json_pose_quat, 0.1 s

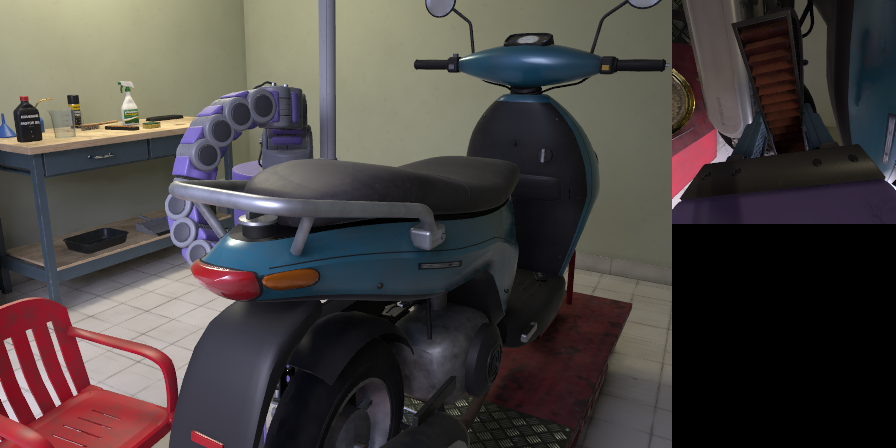R 604 -107 805, 64 73 -25, 11 24 96, 49. Base. Camera 1822 -269 1306, -94 22 -27, 23 97 0
{"arm": {"position": [0.604, -0.107, 0.805], "rotation": [0.238, 0.248, 0.752, 0.563], "gripper": 0.049}, "base": [0.000, 0.000, 0.000]}

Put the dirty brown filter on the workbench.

{"arm": {"position": [0.601, -0.118, 0.825], "rotation": [0.213, 0.230, 0.805, 0.504], "gripper": 0.040}}
